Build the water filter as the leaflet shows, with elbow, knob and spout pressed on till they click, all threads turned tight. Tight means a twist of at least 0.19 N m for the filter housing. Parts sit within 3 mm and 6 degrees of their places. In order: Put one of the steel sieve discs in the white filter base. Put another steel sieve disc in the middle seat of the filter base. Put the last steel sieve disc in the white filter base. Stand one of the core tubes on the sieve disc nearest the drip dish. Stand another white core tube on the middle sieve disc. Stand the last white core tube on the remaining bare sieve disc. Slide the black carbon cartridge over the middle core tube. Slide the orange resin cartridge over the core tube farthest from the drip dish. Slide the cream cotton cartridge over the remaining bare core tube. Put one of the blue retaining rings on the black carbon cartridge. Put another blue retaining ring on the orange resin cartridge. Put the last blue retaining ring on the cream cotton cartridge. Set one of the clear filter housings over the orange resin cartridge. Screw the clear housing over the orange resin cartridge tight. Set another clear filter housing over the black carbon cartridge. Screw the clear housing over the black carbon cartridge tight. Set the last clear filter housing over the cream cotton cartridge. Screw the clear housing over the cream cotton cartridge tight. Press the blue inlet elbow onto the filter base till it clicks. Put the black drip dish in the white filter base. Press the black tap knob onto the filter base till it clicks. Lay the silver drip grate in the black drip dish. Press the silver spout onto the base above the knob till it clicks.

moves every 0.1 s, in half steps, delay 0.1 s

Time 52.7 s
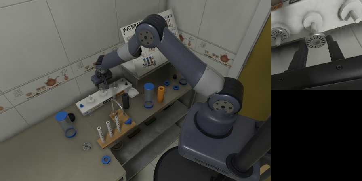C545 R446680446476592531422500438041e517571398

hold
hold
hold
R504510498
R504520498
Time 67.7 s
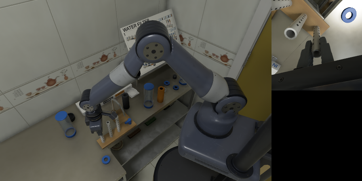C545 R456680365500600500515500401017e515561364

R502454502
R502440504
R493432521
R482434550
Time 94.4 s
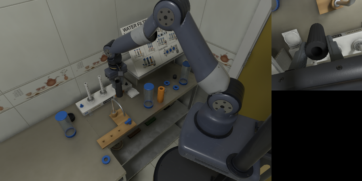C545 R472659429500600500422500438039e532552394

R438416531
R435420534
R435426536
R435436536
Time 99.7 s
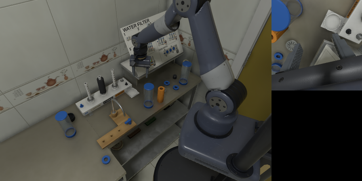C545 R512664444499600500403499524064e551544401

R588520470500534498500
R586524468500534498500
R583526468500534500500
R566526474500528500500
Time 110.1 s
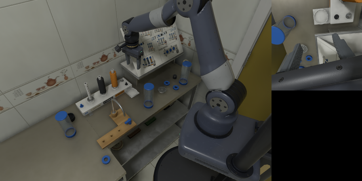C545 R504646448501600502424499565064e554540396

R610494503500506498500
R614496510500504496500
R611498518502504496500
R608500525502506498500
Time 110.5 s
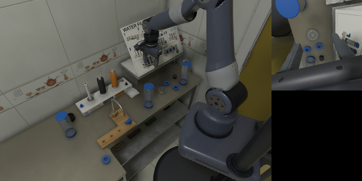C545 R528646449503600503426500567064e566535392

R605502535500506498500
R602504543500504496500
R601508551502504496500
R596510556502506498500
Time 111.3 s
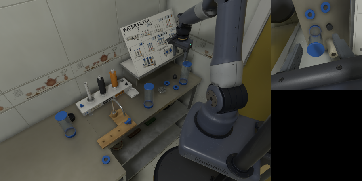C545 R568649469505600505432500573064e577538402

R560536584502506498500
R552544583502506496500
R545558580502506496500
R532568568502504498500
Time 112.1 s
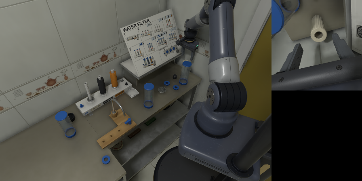C545 R587672499508600506437500578064e584560432

R498510502
R498504498
R500500498
hold
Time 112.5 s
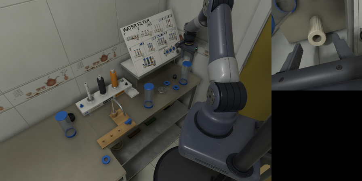C545 R587675500508600506437500578064e584561433

hold
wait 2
R496500498
hold
hold
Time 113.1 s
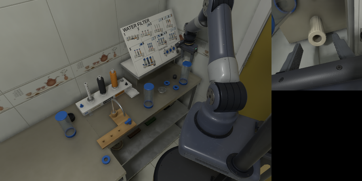C545 R587675499508600506437500578064e584561433

R500498498
hold
R500500498
R500512498
R500526500
R502536502
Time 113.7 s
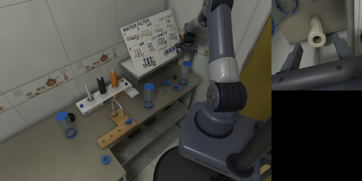C545 R587676499508600506437500578064e584561433

R502540502
R502534500
R502524500
R502510498
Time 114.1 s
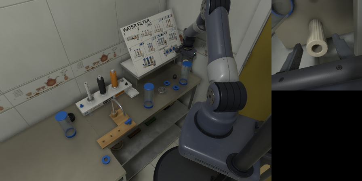C545 R587684500508600506437500578064e584566437

hold
hold
R500498498500500500467
hold
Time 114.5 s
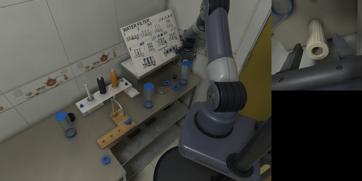C545 R587685500508600506437500578064e584567438

hold
hold
hold
hold
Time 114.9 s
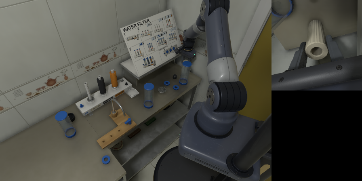C545 R588685500508600506437500578039e584567438

R498496498
R494480497
R491456495
R483426490
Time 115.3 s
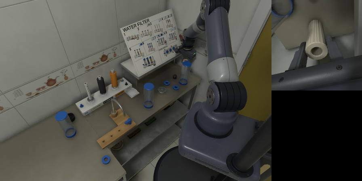C545 R586681500508600506437500578039e583564435

R473408487
R470408484500498500500
R464418480500494500500
R450434466500486500500
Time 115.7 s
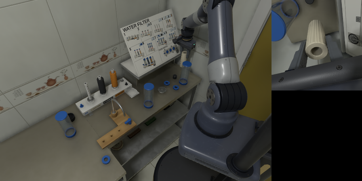C545 R580662496508599507436500576039e580553425

R429444451500480500500
R418454442500478500500
R416462441500476500500
R413466441498476500500
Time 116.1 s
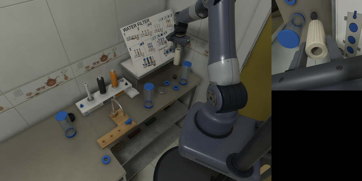C545 R563652485507599508424500565039e574544413

R410468443498476502500
R408470442500476502500
R408472444500476500500
R406474446500476500500
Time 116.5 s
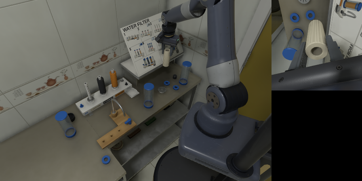C545 R543645473505599509413500550039e567540404

R406474446500476502500
R408476448498476502500
R407476450498478500500
R403476452500476500500
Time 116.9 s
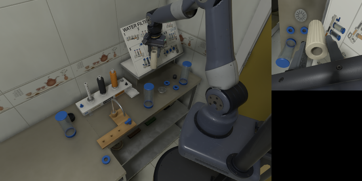C545 R522640462504599509406501534039e561538397

R403476452500476502500
R405478454500478502500
R403478456500476502500
R403480456500476500500
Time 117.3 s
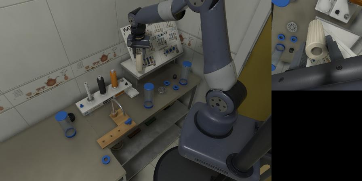C545 R501635452502599510401500516039e554539393

R401480456500476500500
R400480458500476502500
R400482460498476502500
R402484462500476500500
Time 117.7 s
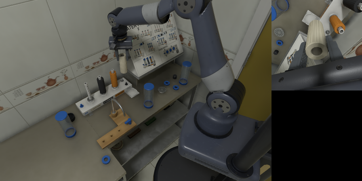C545 R479631442500600510400500497039e543543392

R400484464500476500500
R397484465500476502500
R399488468500478502500
R399492470500478502500
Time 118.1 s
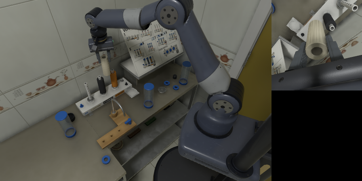C545 R458628436498600510402500481039e533550391

R399496472500476500500
R404504476500478500500
R411514483500480502500
R440526495500486502500
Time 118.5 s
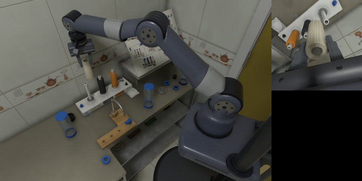C545 R436629430497600509406501465039e518565392

R469532504502492502500
R489526507
R496516503
R500508502
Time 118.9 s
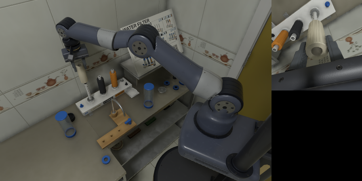C545 R429635430496599509408500460039e510577393

R502504502
hold
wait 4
R504498502
R506496503
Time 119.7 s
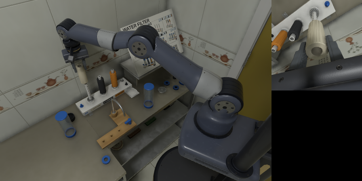C545 R429636431496599510408500460039e510578393

hold
hold
hold
R504512498
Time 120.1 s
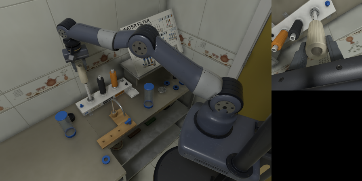C545 R430636431496599510408500460039e510577393

R506522497
R506524497
R504524498
R502536500
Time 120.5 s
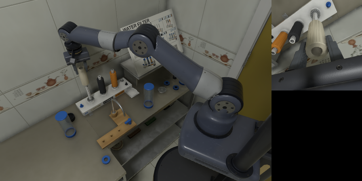C545 R430641431496599510408500460039e510576393

R502550500
R502560500
R502562500
R504562500
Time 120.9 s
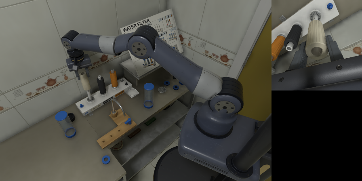C545 R430652431496599509408500460039e509579394

R504562500
R502560500
R502556500
R502542500
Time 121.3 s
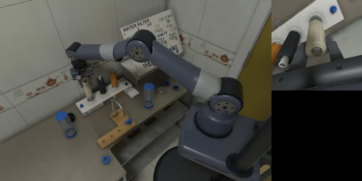C545 R430666431496599510408500460039e507584395

R502524500
R502510498
hold
hold
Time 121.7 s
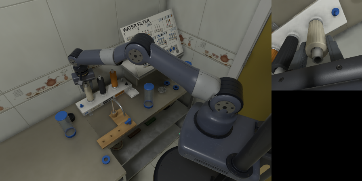C545 R430671431496599510408500460039e506586395

R504500500498498500510
hold
hold
hold
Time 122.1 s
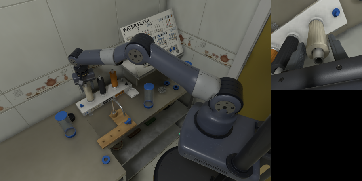C545 R430672431496600509409500459049e506586395

R502486498
R502466496
R505448491
R508436485
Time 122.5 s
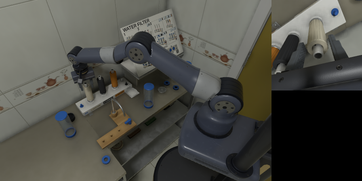C545 R430665430496600509409500459049e508582394

R517448462
R527474431498500500500
R533502407496500498516
R536518402
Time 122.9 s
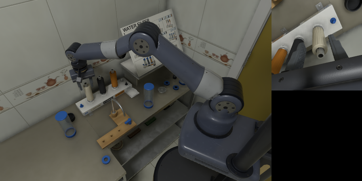C545 R435659416497600508409500460051e512570387

R539528398496500500500
R538532400496500500500
R536536404
R538538402496500498500
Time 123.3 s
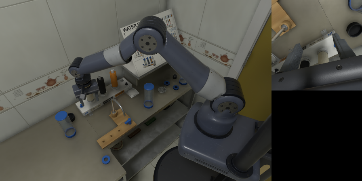C545 R442666397497600506409500460065e514564379

R538538402
R536542402496500500500
R536544402496500500500
R535544408496500500500
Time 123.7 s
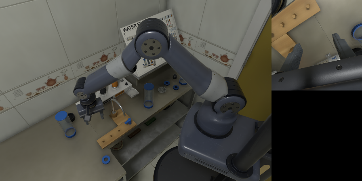C545 R451676372498600504408500460065e514562367

R535546408496500500500
R537550408496500498500
R535552414496500498500
R532558417496500500500
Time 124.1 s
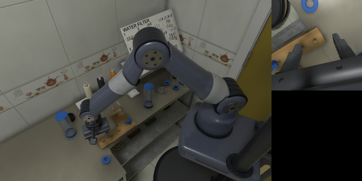C545 R458688352500600502408500460065e512565356

R526556433496500500500
R519550456
R511536477
R505522491
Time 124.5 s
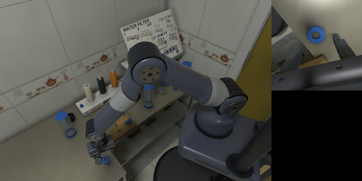C545 R462698342500600501408500460065e509571349

R504510497498500500500
R502502500
hold
hold
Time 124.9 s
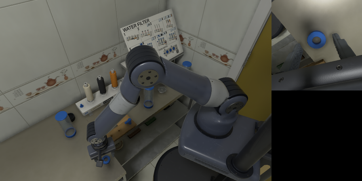C545 R462700341500600500408500460065e508572349

hold
R504510502
R504522502
R504524502
R502518502
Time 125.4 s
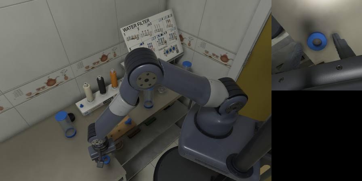C545 R462704341500600500408500460065e507574349

hold
hold
R502498500500500502464
hold
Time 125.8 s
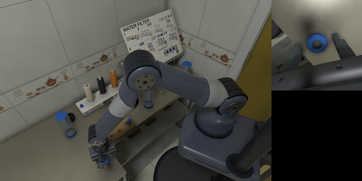C545 R462705342500600500408500460061e506575349

hold
hold
hold
hold
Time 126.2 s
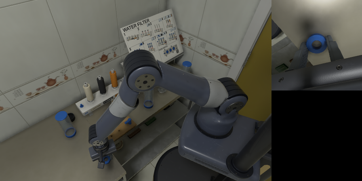C545 R462705342500600500408499460038e506575349

R502496502
R502480504
R501460510
R498440534
R493428560
